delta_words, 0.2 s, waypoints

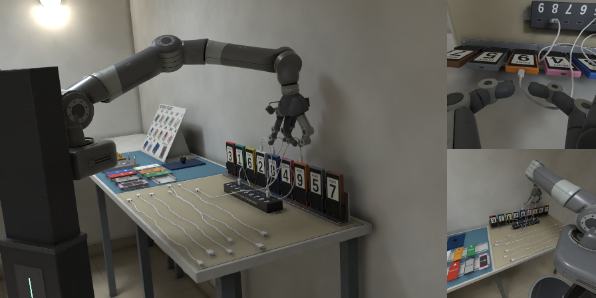R 228 323 1598, 10 99 -4, -44 8 90, 19, tips 0 -22 158, 30 125 157, 0 20 160, -30 124 158. Base. Camera 537, -1 19 98, 100 7 0

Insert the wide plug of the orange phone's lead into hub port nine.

R left 5 up 27 near 1 tipaway 0 close 1t500500501i500500500m500500500r500501499 B500500500
